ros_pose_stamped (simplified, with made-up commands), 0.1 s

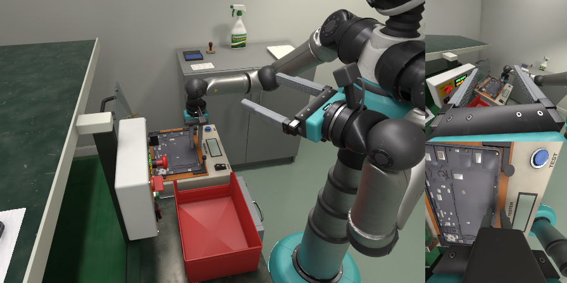R 422 -307 71, 4 0 -100, -100 1 -4, 18. L 346 105 488, 45 -89 -7, -85 -45 27, 80. Camera 540 563 745, -16 -78 -60, -98 21 0
right_pose: {position: {x: 0.4219, y: -0.3069, z: 0.0707}, orientation: {x: -0.703, y: 0.711, z: -0.014, w: 0.015}}
right_gripper: {position: 0.0180}
left_pose: {position: {x: 0.3457, y: 0.1046, z: 0.4884}, orientation: {x: 0.669, y: -0.295, z: 0.527, w: 0.433}}
left_gripper: {position: 0.0800}

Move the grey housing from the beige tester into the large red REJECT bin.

right_pose: {position: {x: 0.4219, y: -0.3069, z: 0.0646}, orientation: {x: -0.703, y: 0.711, z: -0.014, w: 0.015}}
